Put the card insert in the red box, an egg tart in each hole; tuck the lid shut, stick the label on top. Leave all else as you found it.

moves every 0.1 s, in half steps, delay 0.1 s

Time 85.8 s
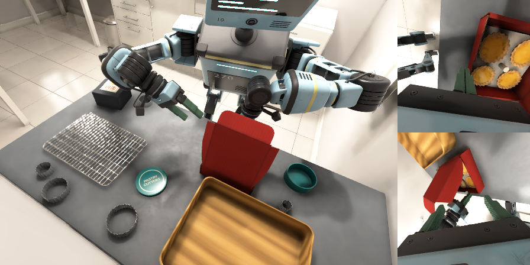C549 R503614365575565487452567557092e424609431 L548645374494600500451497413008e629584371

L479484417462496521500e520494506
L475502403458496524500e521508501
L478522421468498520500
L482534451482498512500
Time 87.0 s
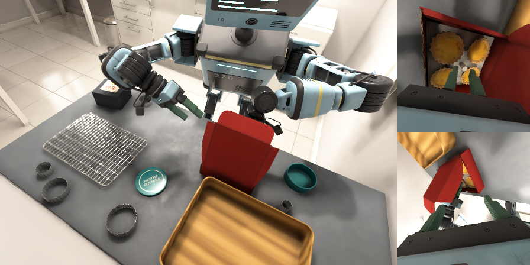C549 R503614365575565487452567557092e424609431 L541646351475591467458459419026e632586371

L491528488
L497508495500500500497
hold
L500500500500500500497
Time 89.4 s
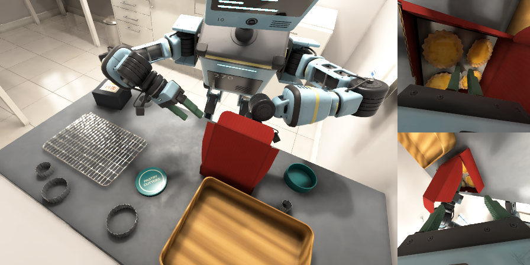C549 R503614365575565487452567557092e424609431 L540650348475591468457460419024e630589370

hold
R503498495500500498490 L502496501500500500474
R510492473499502488500 L511476510
R519488450497502478500 L526456523503500503500e532476513
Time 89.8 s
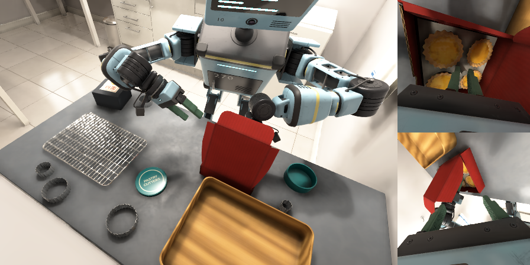C549 R503613364576563486453568556082e424609431 L540650348475591468457460419016e631589370

R531498448497502480500 L558456536511498510500e580484525
R538506458497502488500 L587462539518496516500e613502537
R529508477 L597452519527490512500e604502541
R512504491 L589438487536484504500
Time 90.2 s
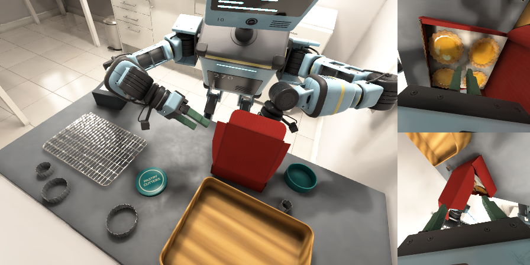C549 R510613354583554485463574556082e429613425 L554641355468592476462465415013e645587375

L568430449539488499500
L554434422539498499500
L542448414532510505500
L536462416525518511500
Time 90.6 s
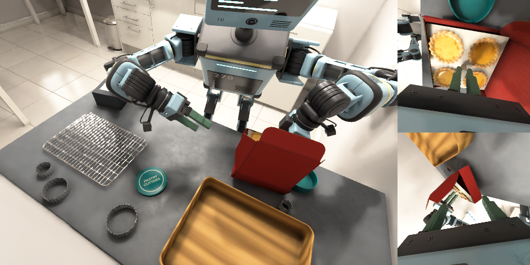C549 R511613353583554484463574556082e430613424 L568627343469595502466490406013e654586379

L521474430520518514500
L495490454515516513500
R500500500 L482498477510510508500
L486502493
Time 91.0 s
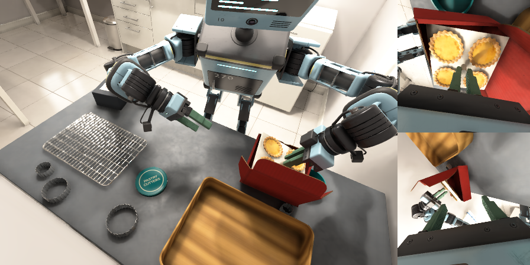C549 R511613353583554484463574556082e430613424 L571623330461590519455500411013e646589375

hold
hold
hold
hold
R493500506 L495498503
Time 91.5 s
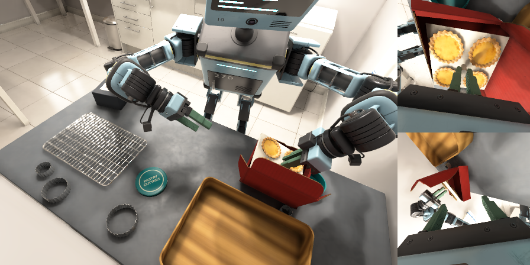C549 R511613353583554484463574556082e430613424 L569623330461590520455500411013e643589374

R486500509 L489498507
R480500511 L484498510
R475500514e482494521 L482498510
R468500520 L478500511
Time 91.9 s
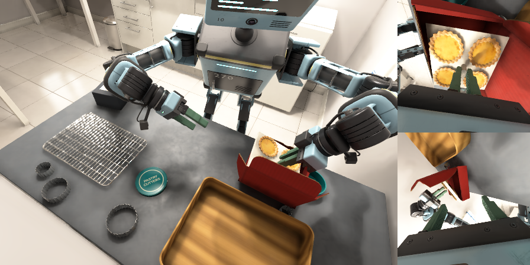C549 R508613355583554484463574556082e429613426 L567623331461590520455500411013e643589374

R460498524 L473498515
R458500524 L469498517
R462500521 L468498520
R473502517 L470500519
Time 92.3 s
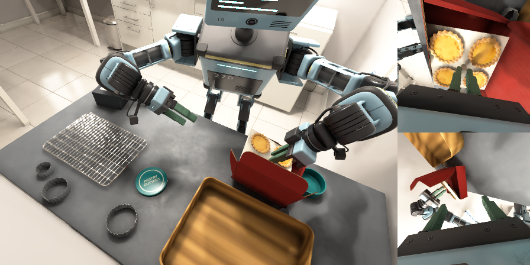C549 R499613360583554484463574556082e424613432 L561623334461590520455500411013e641589373

R482500510 L471502517
R486500509 L472504519
R485500508 L470506519
R487500507 L472508519
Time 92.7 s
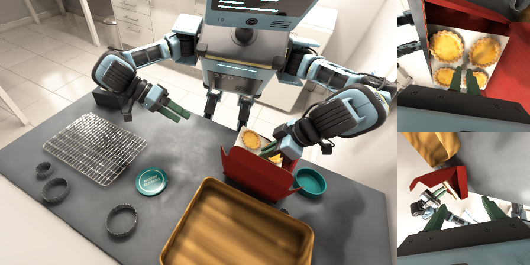C549 R495613362583554484463574556082e422614435 L554624338461590520455500411013e638589372

R489500507 L473510517
R491500506 L473510517e487498497
R493500504 L473510518e489496498
L477508518e489494498
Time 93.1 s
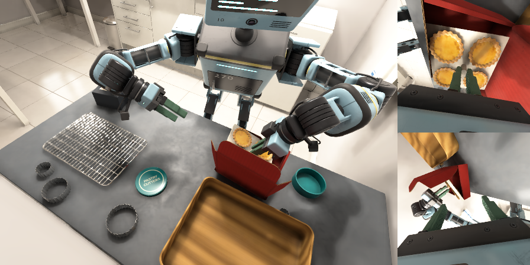C549 R493613364583554484463574556082e420614437 L548626342461590520455500411013e636589371

R496500501 L479508515
L480506513
L482506512
L484506512
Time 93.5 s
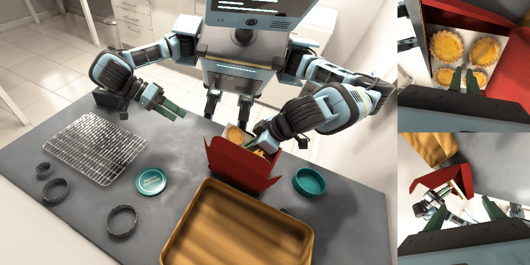C549 R492613364583554484463574556082e420614437 L544628345461590520455500411013e633588371

L488506509
L493502506
L497500503
hold
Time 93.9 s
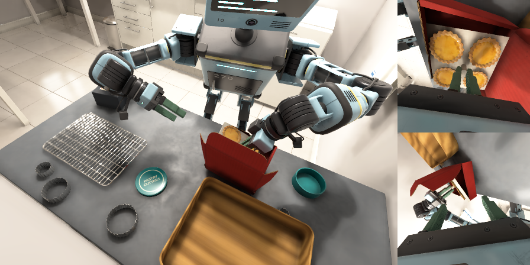C549 R492613364583554484463574556082e420614437 L541629347461590520455500411013e632588371

hold
hold
L504502501500506500500
L511504502500510500500
L513506501500510500500
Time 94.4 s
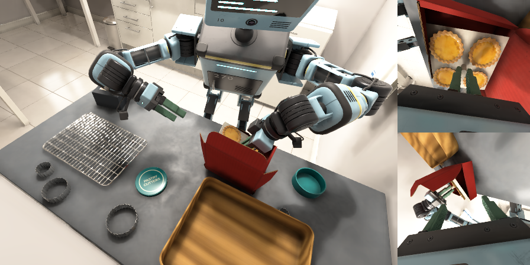C549 R492613364583554484463574556082e420614437 L542629347462590521453500412013e632589371

L513506501500508500500
L513504501500508500500
L513504501500510500500
L513506501500510502500
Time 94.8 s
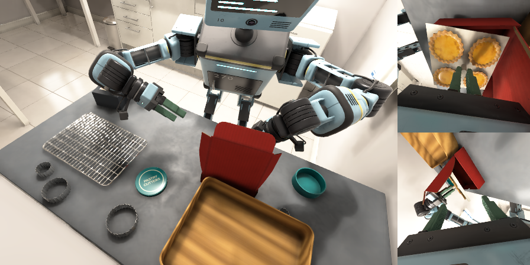C549 R492613364583554484463574556082e420614437 L544631348463590523447500415013e633590371

L511506502500508502500
L509504502500506500500
L504500501500504500500
L502500501
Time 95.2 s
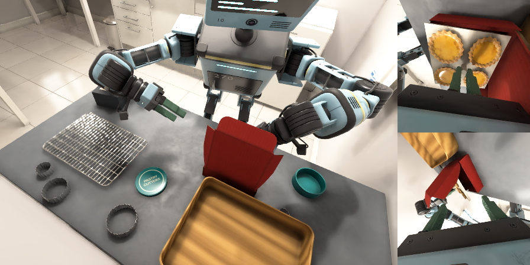C549 R492613364583554484463574556082e420614437 L547632348464590526442500419013e634591371

hold
hold
hold
L498498500497500495500
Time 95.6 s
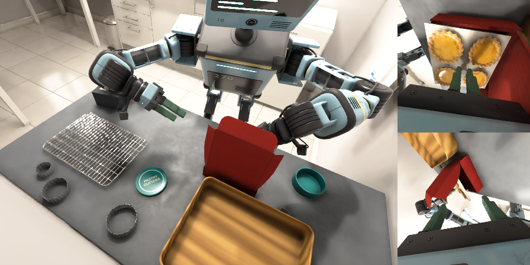C549 R492613364583554484463574556082e420614437 L547632348464590526441500419013e635591371

L498496500492498492500
L496494501489496490500
L496494501490496492500
L496496501490496492500
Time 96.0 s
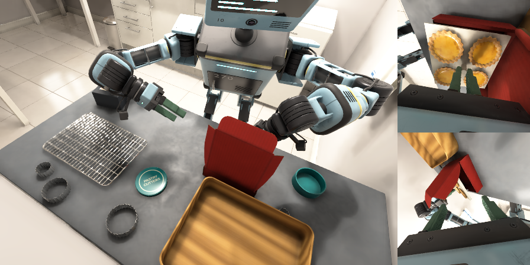C549 R492613364583554484463574556082e420614437 L546632348470593520443499418013e633589371

L496498501488496493500
L494498499486498493500
L492498500486498495500
L491500498487498497500
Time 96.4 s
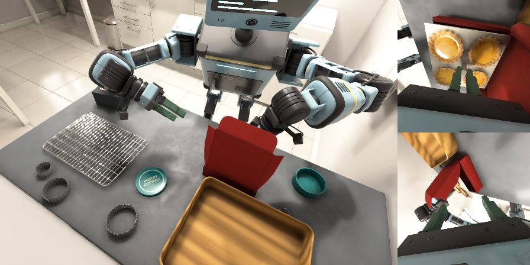C549 R492613364583554484463574556082e420614437 L545631348475596511444494417013e631586371

L491502498489498496500
L494502499491498496500
L496502499
hold
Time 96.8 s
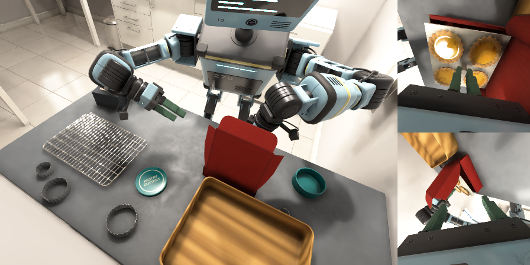C549 R492613364583554484463574556082e420614437 L544632348477597503446489417013e630584372

L500500500500500500500
L500498500
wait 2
L500504498498500499500
L499508496495502495500
L500510498
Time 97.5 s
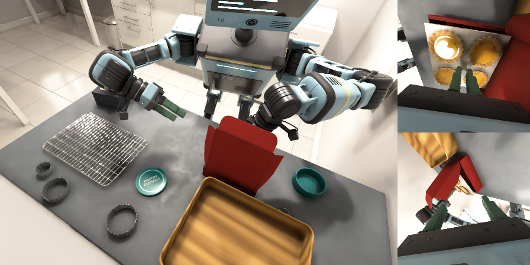C549 R492613364583554484463574556082e420614437 L543633347478597502446489417013e629583371

L500510498
L500510498
L500510498
L500510500
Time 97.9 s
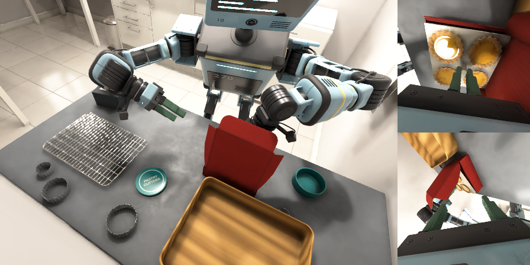C549 R492613364583554484463574556082e420614437 L543635347479598500445489418013e629584371

L500510500498500500500
L500508500
hold
L500500500
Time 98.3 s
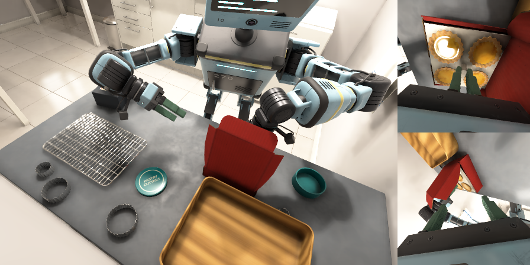C549 R492613364583554484463574556082e420614437 L543637347479598500445488418013e629585371

hold
hold
L500508500498500500500
L500516500
L502520501498500500500
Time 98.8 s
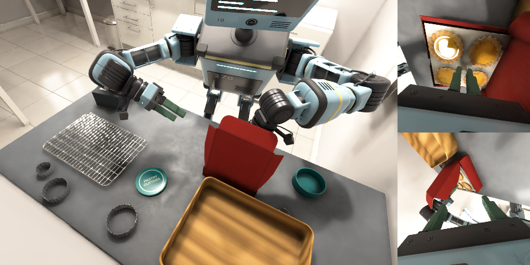C549 R492613364583554484463574556082e420614437 L543639347479598499445487418013e629585371

L502518501496500501500
L500518500
L498516500499500502500
L500516500
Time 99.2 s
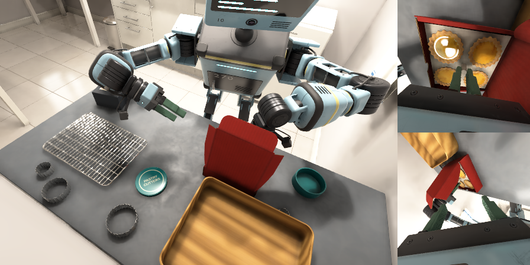C549 R492613364583554484463574556082e420614437 L543643347478598497445485418013e630587371

L502514500498500500500
L500514500498500500500
L500512498
L499510496
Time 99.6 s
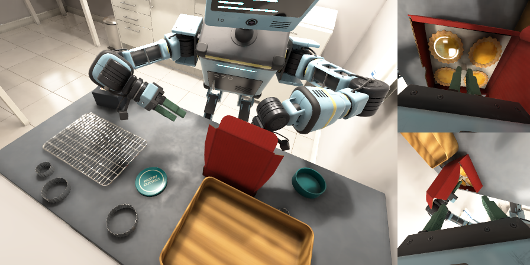C549 R492613364583554484463574556082e420614437 L543647347478597496445484418013e630589370

L499510496
L497512497
L497512497
L499510496
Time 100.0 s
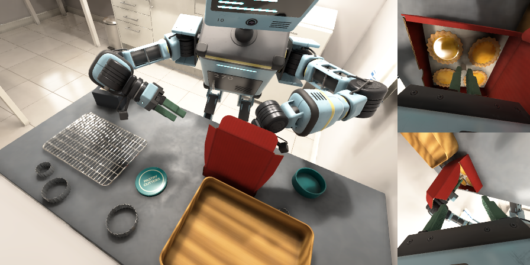C549 R492613364583554484463574556082e420614437 L543648346478598497445485418013e630590370

L500508498
hold
hold
L500504500500500500500
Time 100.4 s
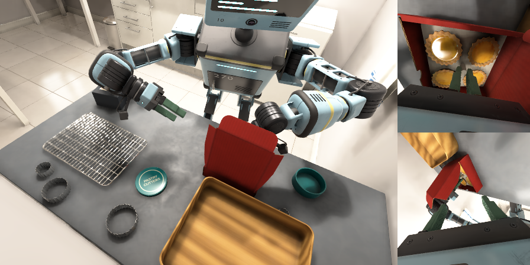C549 R492613364583554484463574556082e420614437 L543649346478597497445485418013e629591370

L500504500503500497500
L500504500505500497500
L500502500505500497500
hold
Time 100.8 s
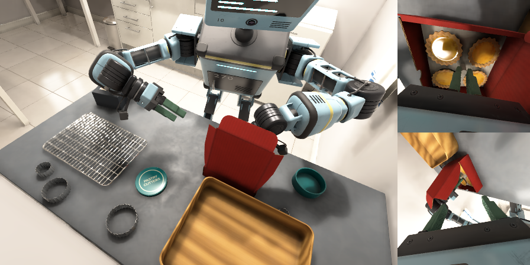C549 R492613364583554484463574556082e420614437 L543649346480598499445488418013e628591369

L500502500502500500500
hold
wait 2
L498502499
hold
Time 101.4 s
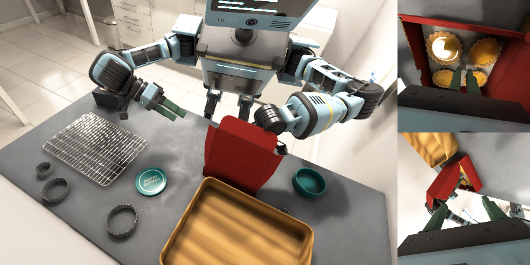C549 R492613364583554484463574556082e420614437 L543649346480598501445489418013e628591369

R500500500
L500502500
hold
L500502500500500500520
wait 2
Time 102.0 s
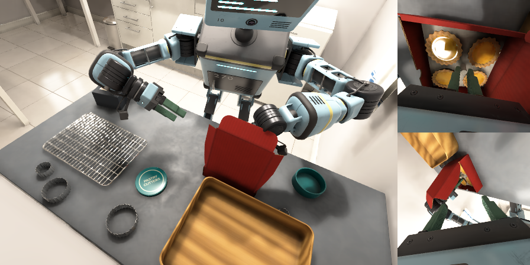C549 R492613364583554484463574556082e420614437 L543650346480598501445489417024e627591369

hold
hold
hold
L500486502491500504500e514486505
L503470503482500510500e527474510
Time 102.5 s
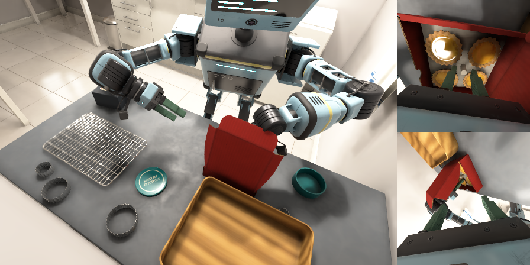C549 R492613364583554484463574556082e420614437 L542650346480598500445489418033e627591369

L513462513482500510500
R503500497502500500510 L526464523487500507467
R517496486508498500500e513486476 L535460525493500506500
R533496474515498501500 L544458523497500507500
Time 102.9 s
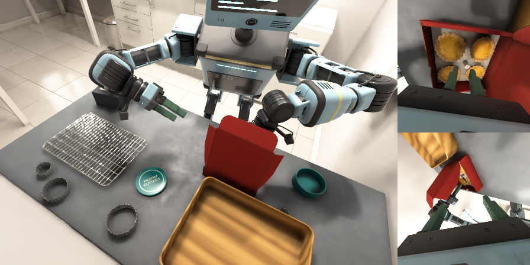C549 R493613363583554485463573557091e420614437 L546642349474596488446475420019e635586372

R541494466516498500500 L562456500506500509500
R543496465516498500500 L574454475516498509500
R541494466516496500500 L581454461521498512500
R541496466518496500500 L580454455523498511500
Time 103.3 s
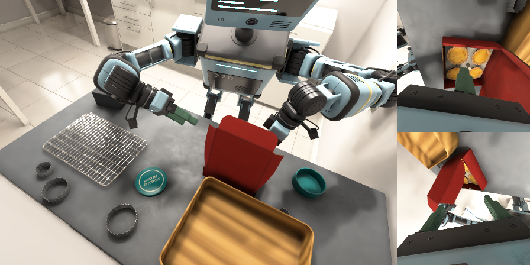C549 R501612356583555493461566565092e427611427 L560632347468594494448477418000e649586377

R541496466516498500500 L573456444525498509500
R542500468512498499500 L556460433527498508500
R537504473e534488470 L528470426526498504500
R534510478504500499500 L505480423522498499500
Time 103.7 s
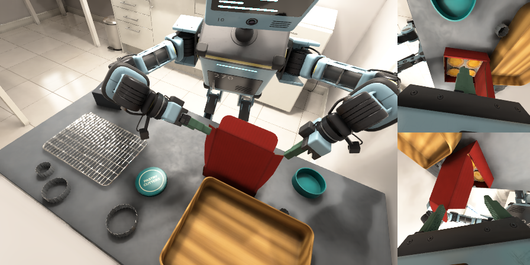C549 R510612349583556501460558571092e438609416 L574622335460591511451489413000e654588379

R521508485 L480490441518498496500
R511506493 L461502466512498497500
R503500497 L462504486
L479502497
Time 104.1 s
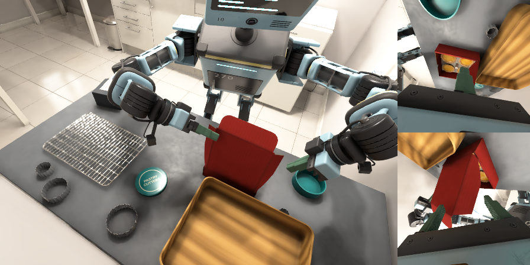C549 R514613347583555502460558571092e442608413 L569621324461590522452500412000e639587373

hold
L500500500500500500500
hold
hold
R516498498504500499500 L490498502
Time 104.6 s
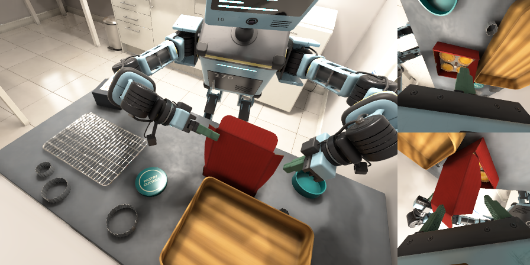C549 R515613347583555502460558571092e442608413 L568621324461590521452500412000e636587372

R530494495505500497500 L483498506500502500500
R533494490 L479498509
R526498490500500500500 L480500511
R525502494502500500500 L483500514
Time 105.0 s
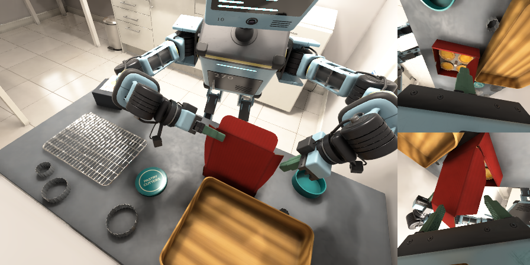C549 R519612346584554503461556573092e445608411 L565621325462590522451500413000e635587372

R524504497504500499500 L487500513
R524504497503500497500 L489500513
R519502495 L487500513
R514502497 L490500509
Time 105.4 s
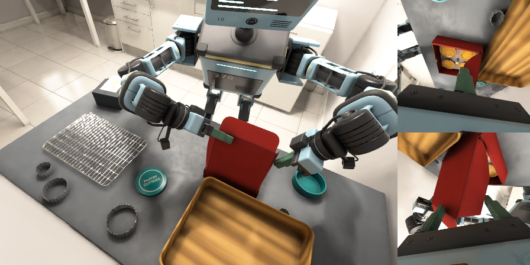C549 R524613345584553504461555574092e449608408 L562621328462590522451500413000e635587372

L493500504
R502500500
hold
hold
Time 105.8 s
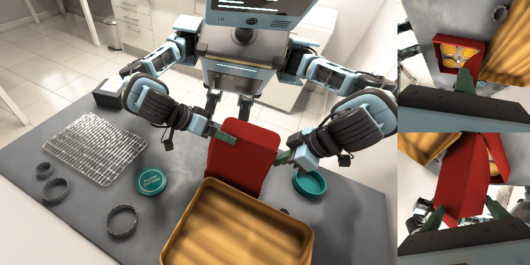C549 R526613344585553504461555574092e450609408 L560621329462590522451500413000e634587372

R490492502
R480486503
R478488501e489488507
R481498498499498502500
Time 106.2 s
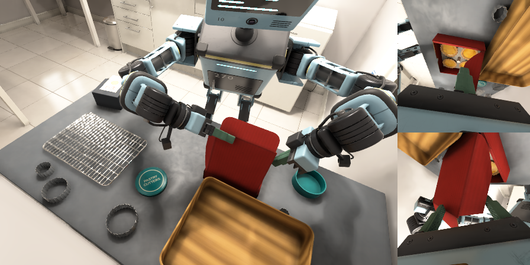C549 R524611344585553504461555574092e449608408 L560621329462590522451500413000e634587372

R485506497491492506500
R489512496482488510500
R497508495476492512500
R503500495474496512500
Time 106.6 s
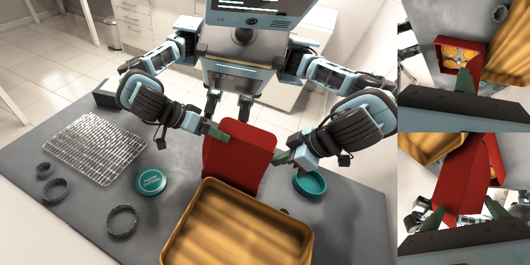C549 R521612344582557505456559568092e449606408 L560621329462590522451500413000e634587372

R506496499481500508500
R506496499491502504500
R502498500497500503500
hold
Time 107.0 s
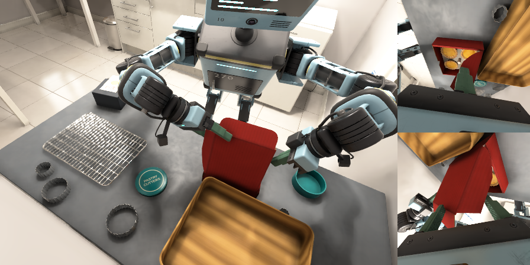C549 R522612343579562497451564559092e447605409 L560621329462590522451500413000e634587372

R500500500500500500500
hold
hold
L505500497
L513500493
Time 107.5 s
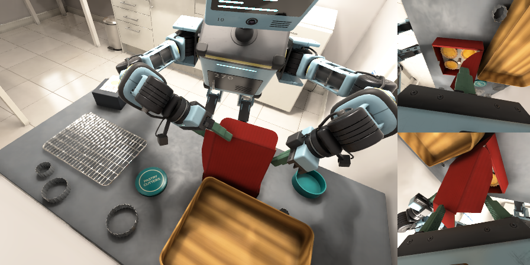C549 R522612343578562497451564559092e448605409 L560621329462590522451500413000e634587372

L516500490
L516500490
R498500500 L516500490
R494500501 L515502494e507494503
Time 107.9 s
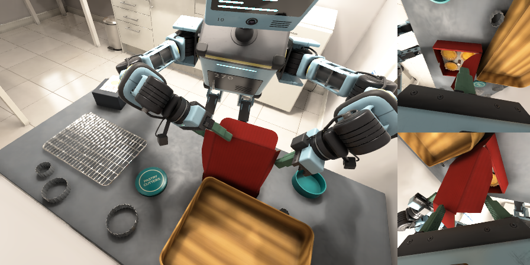C549 R522612343578562497451564559092e448605409 L563621327462590522451500413000e635587372

R486498503 L513502501
R481496505 L511502504
R483498498498492500500 L505502503
R489500490498486500500
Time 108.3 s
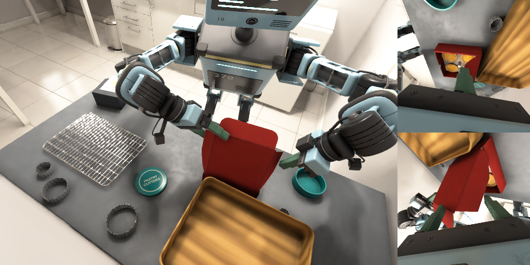C549 R519612344578562497451564559092e446605410 L566621327462590522451500413000e637587372

R496502491498488500500 L500500500
R499500494498492500500
hold
hold
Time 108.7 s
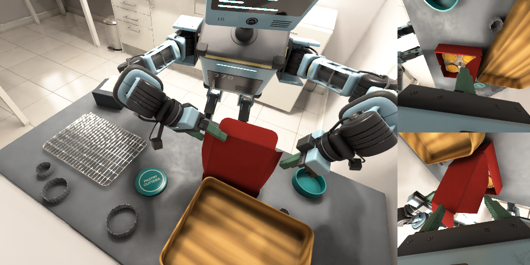C549 R517612342578562503446565553092e450604408 L567621327462590522451500413000e638587373

hold
R502498500489500505500 L495500503500484500500
R506496499481500508500e487490507 L490502509500468500500
R510496500495500503500 L489502513500476500500
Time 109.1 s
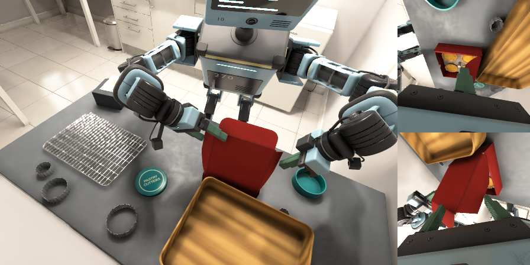C549 R518612342577564501445566551092e450604408 L566621327461590520455500411000e639587373

R512502499511500495500 L488502511
R512506497517500492500 L489500507
R510506500515500494500 L489502507500500500500
R508504500509500496500 L493500506
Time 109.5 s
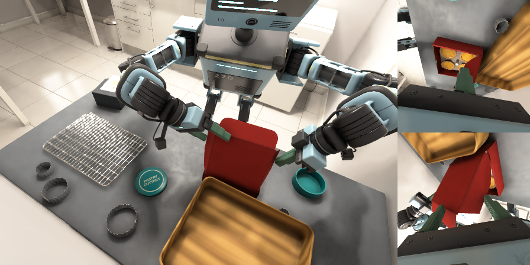C549 R520612342578563503445565553092e451603407 L564622329459590516465500406000e641587374

L497500505
R500500500502500500500
hold
hold
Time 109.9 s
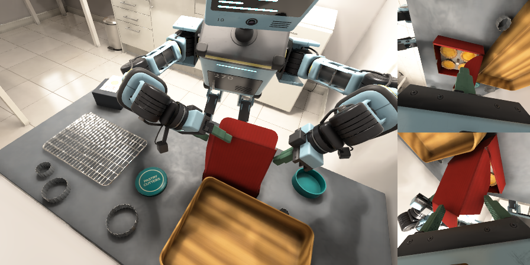C549 R521612342579561506446563556092e453604406 L563622330459590516465500406000e641586374

hold
R508504498505500497500 L493502504
R514506499511500495500 L487502505
R519506502511504495500 L489502505500504500500
